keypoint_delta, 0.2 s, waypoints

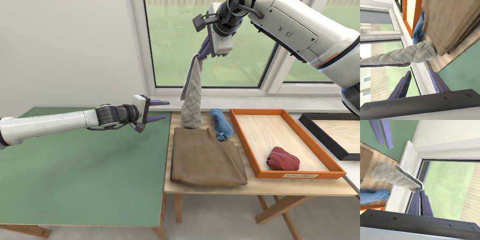R 87 145 560, -19 64 75, -16 -77 62, 4. L -73 367 490, 60 42 69, -27 91 -32, 59. Base. Head 0 41. Camera 532, 0 66 75, 100 0 0

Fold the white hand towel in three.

R500500500500496503501503497 L500500500 B500500500
